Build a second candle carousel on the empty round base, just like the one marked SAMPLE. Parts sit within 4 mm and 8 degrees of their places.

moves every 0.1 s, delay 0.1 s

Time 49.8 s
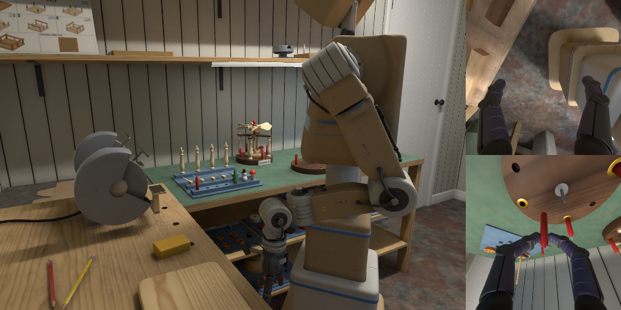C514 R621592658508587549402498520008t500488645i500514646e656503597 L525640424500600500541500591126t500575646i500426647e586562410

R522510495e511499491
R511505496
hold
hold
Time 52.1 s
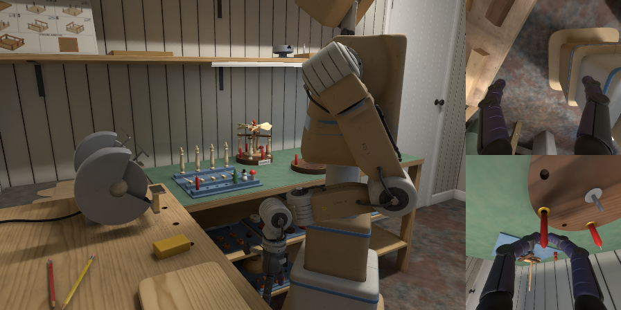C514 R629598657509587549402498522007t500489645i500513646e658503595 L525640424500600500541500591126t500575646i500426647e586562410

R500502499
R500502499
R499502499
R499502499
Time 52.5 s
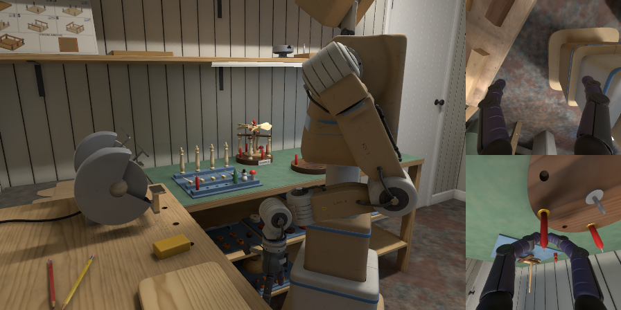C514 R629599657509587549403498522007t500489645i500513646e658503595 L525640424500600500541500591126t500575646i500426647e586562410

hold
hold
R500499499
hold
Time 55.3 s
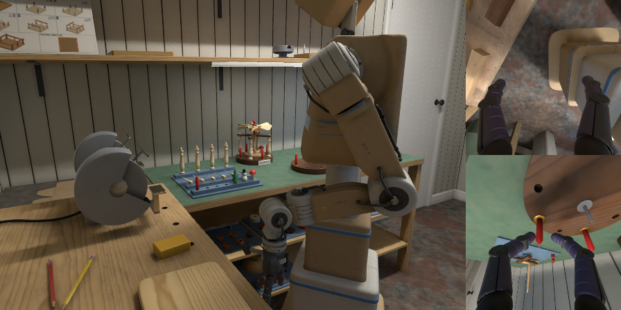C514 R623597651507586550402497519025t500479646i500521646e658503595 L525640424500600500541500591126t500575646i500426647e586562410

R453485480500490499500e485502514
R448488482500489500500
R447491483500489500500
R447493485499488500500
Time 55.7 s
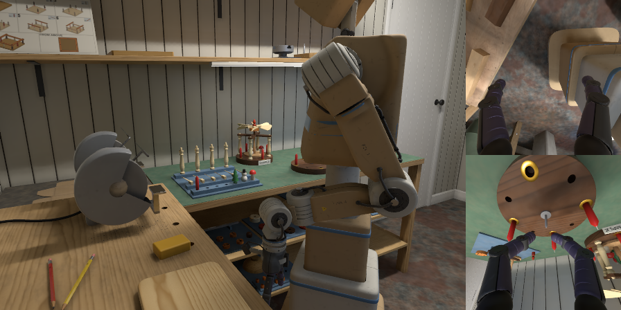C514 R603592644500586550400498504025t500479646i500521646e650503602 L524640424500600500541500591126t500575646i500426647e586562409

R446494485499487499500
R447496486500487499500
R446496486500486500500
R447496486500486500500
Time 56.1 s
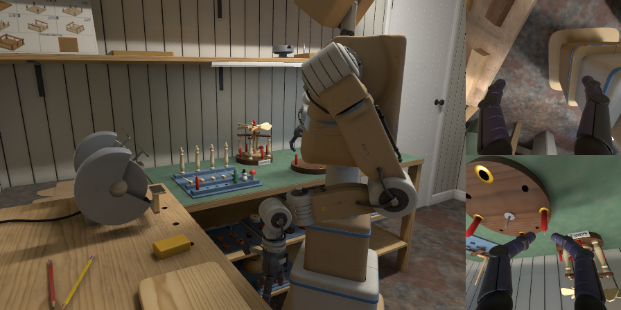C514 R580591639491587549401498485025t500479646i500521646e633502612 L524640424500600500541500591126t500575646i500426647e586562409

R448496486500486500500
R446497484500485500500
R446496484500485500500e457497507
R448495482500485500500e458495504
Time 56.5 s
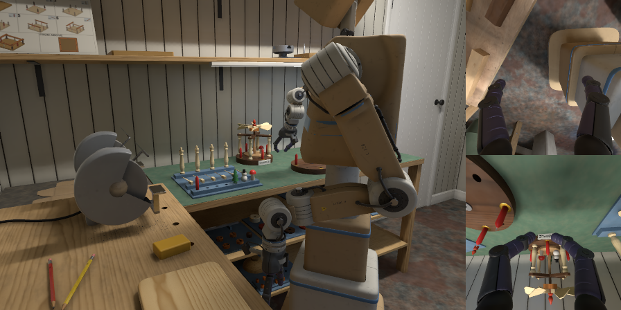C514 R558591633482587546406499465025t500479646i500521646e615501616 L524640424500600500541500591126t500575646i500426647e586562409

R448495481500485500500e459496501
R449495479500484500500e462497499 Le500500499
R449495478500484501500e463497496
R451494477500485501500
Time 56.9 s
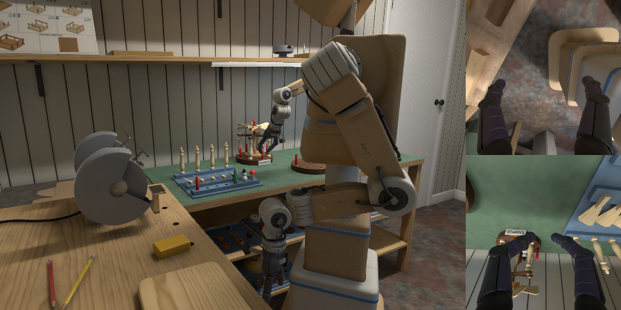C514 R536589625472587541416499445025t500479646i500521646e598500616 L524640424500600500541500591126t500575646i500426647e586562409

R452494476500485500500
R453495474500485500500
R453494472500485500500
R454493469500485500500
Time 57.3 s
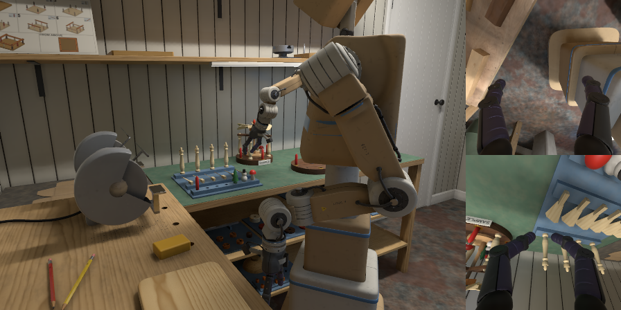C514 R516588615464587534430499429025t500479646i500521646e583499612 L524640424500600500541500591126t500575646i500426647e586562409

R454493467501485501500
R457494465501485501500e466497483
R459496464500486501500
R461497461500486500500
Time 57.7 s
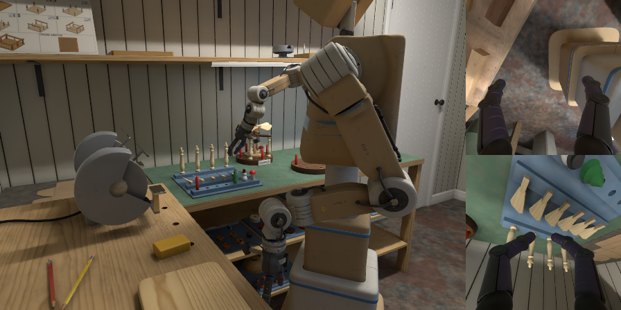C514 R497586602458586527446500416025t500479646i500521646e569499606 L524640424500600500541500591126t500575646i500426647e586562409

R463500458500487500500
R466501457500488500500
R469503456500488501500
R471505453500488501500e472506471
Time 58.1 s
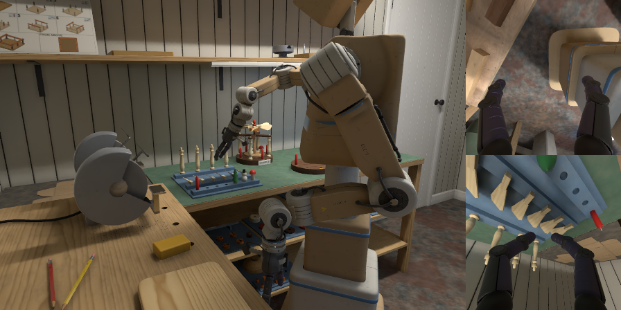C514 R482587584454587519462500407025t500479646i500521646e556501596 L524640424500600500541500591126t500575646i500426647e586562409

R474507452500489501500e473505469
R477508453500490500500e476508469
R482509457500492500500e481510472
R487507466500495501500
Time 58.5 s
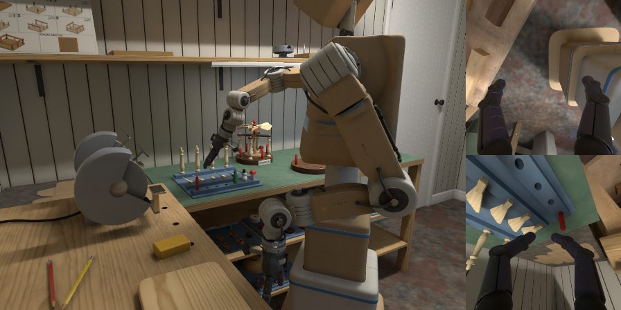C514 R472591565452587512476500403025t500479646i500521646e546504583 L524640424500600500541500591126t500575646i500426647e586562409

R493504477
R497501488
hold
hold
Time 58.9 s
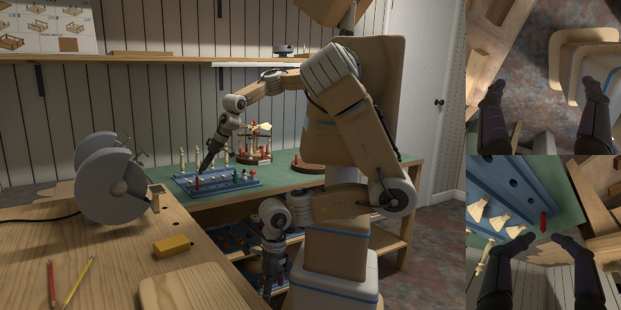C514 R469593559451586511477500403025t500479646i500521646e543506579 L524640424500600500541500591126t500575646i500426647e586562409

hold
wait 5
R503499500
hold
hold
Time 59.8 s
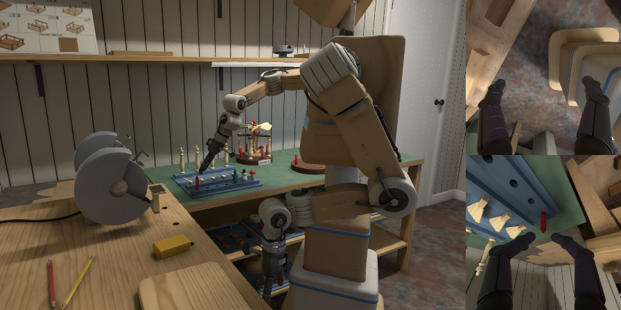C514 R470593559451586511477500403025t500479646i500521646e544506579 L524640424500600500541500591126t500575646i500426647e586562409

hold
R498505501
R495512502
R491518502
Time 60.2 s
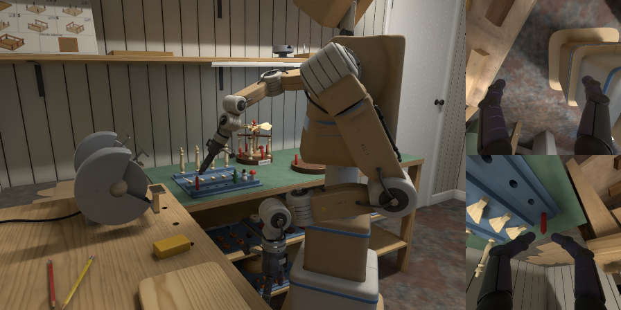C514 R469596560451587511477500403025t500479646i500521646e543508578 L524640424500600500541500591126t500575646i500426647e586562409

R489519502
R491518502
R493514502501500500500
R496507501
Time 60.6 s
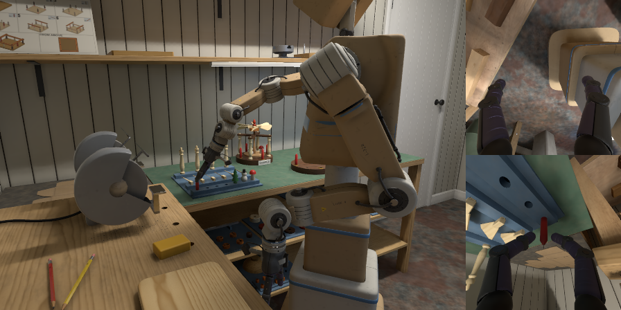C514 R464603561451587511477500403025t500479646i500521646e542514573 L524640424500600500541500591126t500575646i500426647e586562409

hold
hold
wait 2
R500498500t500505500i500496500
hold
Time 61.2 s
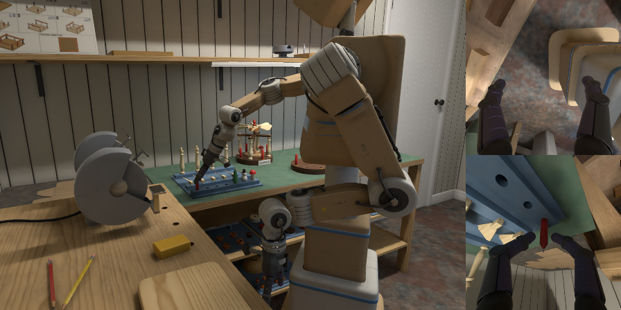C514 R464604561451587512477500403024t500479646i500520646e541514572 L524640424500600500541500591126t500575646i500426647e586562409

R500498499i500496500
Rt500505500i500496500
Ri500496500
Rt500505500i500496500
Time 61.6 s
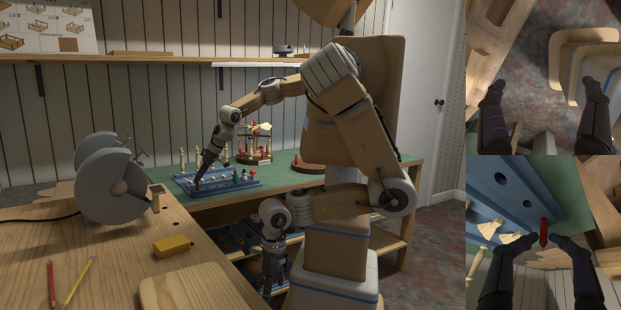C514 R463604561451587512477500403013t500486646i500515646e541514571 L524640424500600500541500591126t500575646i500426647e586562409

Rt500505500i500496500
Rt500502499i500496499
Rt500506497i500489496
Rt500510495i500482492
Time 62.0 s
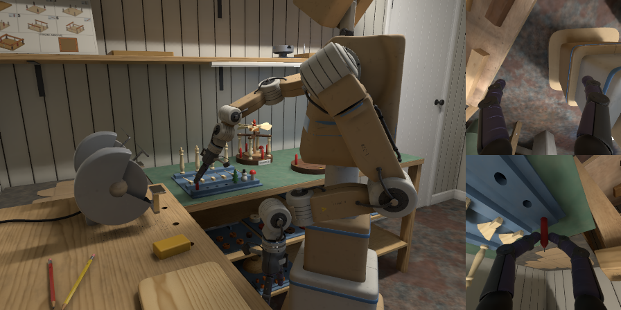C514 R463604561451587512477500403010t500487646i500514647e541514571 L524640424500600500541500591126t500575646i500426647e586562409

Rt500512494i500481491
Rt500513494i500481491
hold
Rt500512495
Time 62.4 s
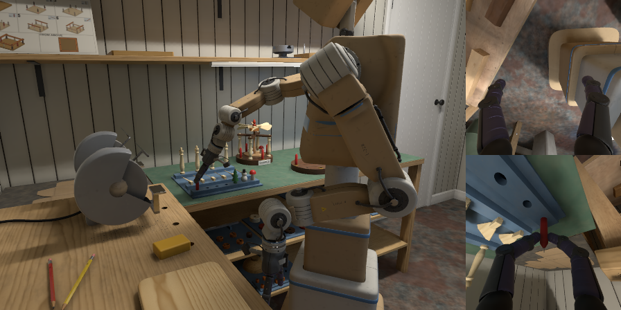C514 R463604561451587512477500403008t500488645i500513646e541514571 L524640424500600500541500591126t500575646i500426647e586562409

R501497500
R501492500
R502486500
R502481500
R501477500
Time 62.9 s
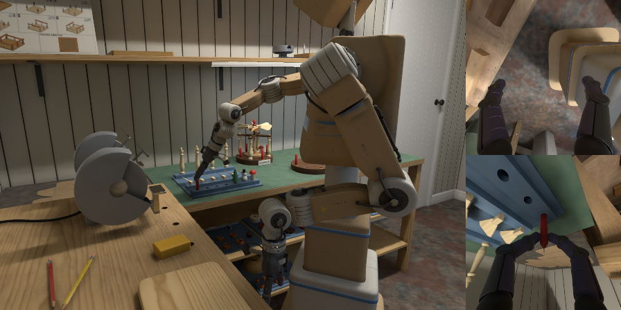C514 R464599561451586512477500403008t500488645i500513646e541511573 L524640424500600500541500591126t500575646i500426647e586562409

R501468500
R501462500e499474505
R501464500
R501470500
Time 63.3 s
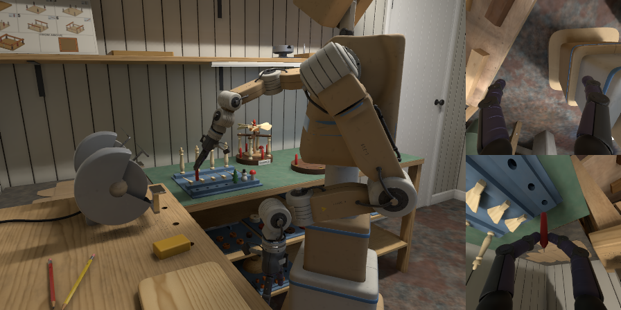C514 R463586561451586512477500403008t500488645i500513646e542502576 L524640424500600500541500591126t500575646i500426647e586562410

R502483500
hold
hold
hold
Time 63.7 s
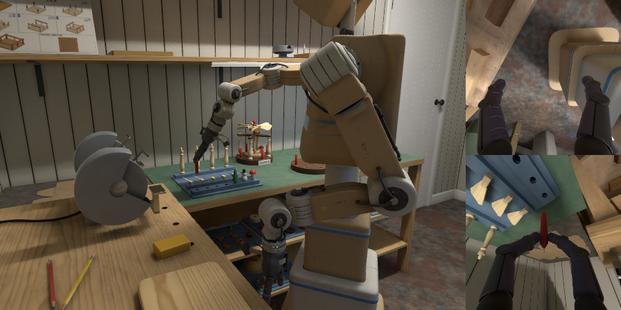C514 R464582561451587512477500403008t500488645i500513646e542500577 L524640424500600500541500591126t500575646i500426647e586562410

hold
B499497500
B496492500
B493487500
B489481500
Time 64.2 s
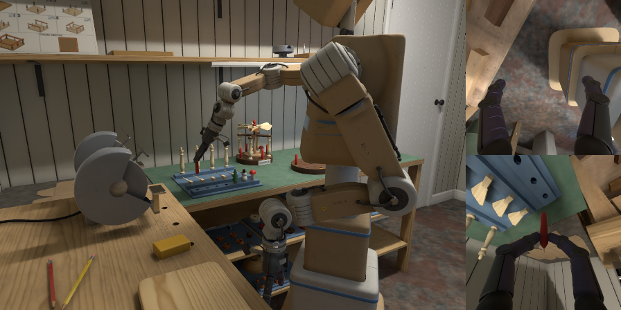C514 R465582562451587512477501403008t500488645i500513646e544499579 L526640425500600500541500591126t500575646i500426647e589562412

R502498501 B486475501
B484470501
B481464500
B478460500
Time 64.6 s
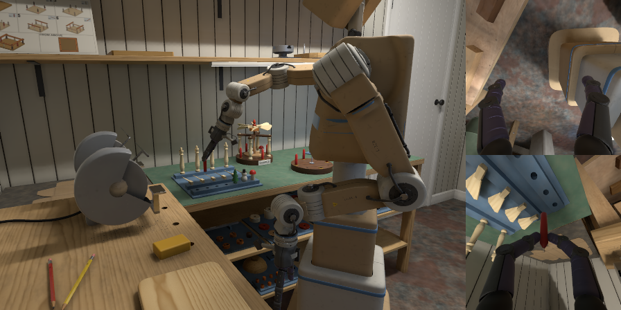C514 R475582569451587512477501403008t500488645i500513646e555499587 L536640432500600500541500591126t500575646i500426647e600562420

B476456500
B474452501
B473449501
B471447500
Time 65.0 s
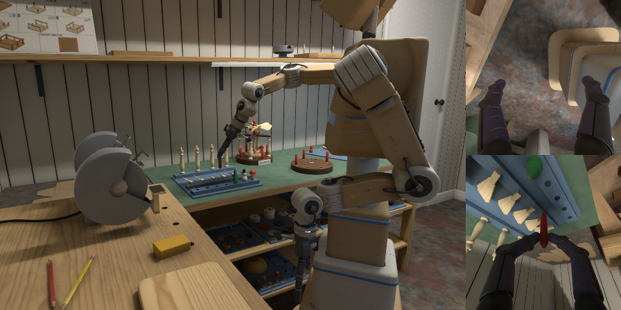C514 R492582582451587512478500403008t500488645i500513646e572499600 L553640445500600500540500591126t500575646i500426647e617562434

B469444500
B468442500
B467440501
B467440501
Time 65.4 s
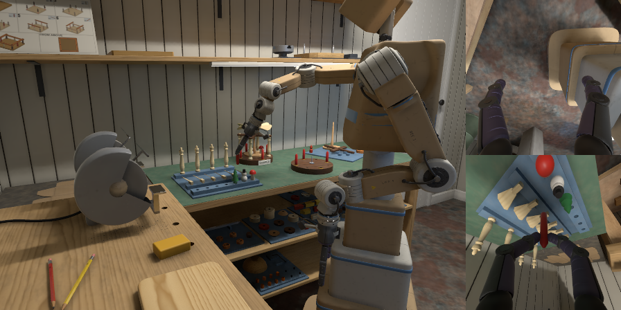C514 R512582598451587512478500403008t500488645i500513646e593500616 L574640461500600500540500591126t500575646i500426647e638562450

B467439500
B468440500
B469443501
B470445501
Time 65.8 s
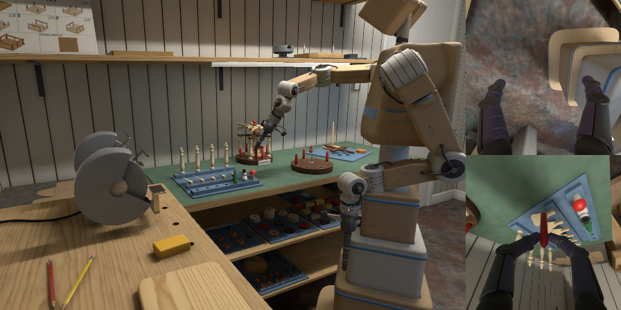C514 R535582615451586511478500403008t500488645i500513646e615500633 L596640479500600500540500592126t500575646i500426647e660562467

B470446500
B472449500
B474452500
B477457500
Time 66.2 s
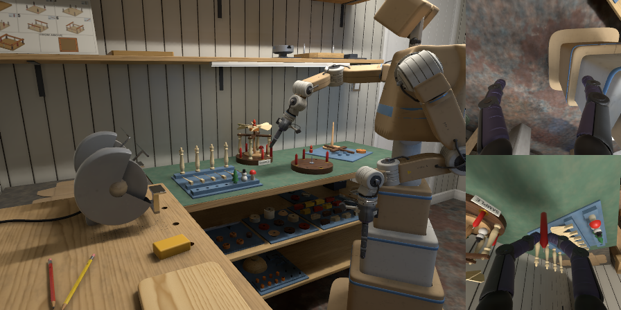C514 R554582630451586511478500402008t500488645i500513646e634500648 L616640493500600500540500592126t500575646i500426647e679562481

B479461501
B482467501
B485472500
B488477500
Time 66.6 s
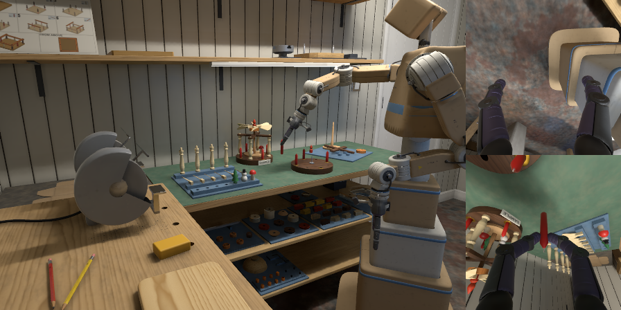C514 R568582641451586511478500402008t500488645i500513646e647500658 L629640504500600500540500592126t500575646i500426647e692562491

B490482500
B493488500
B496494500
hold
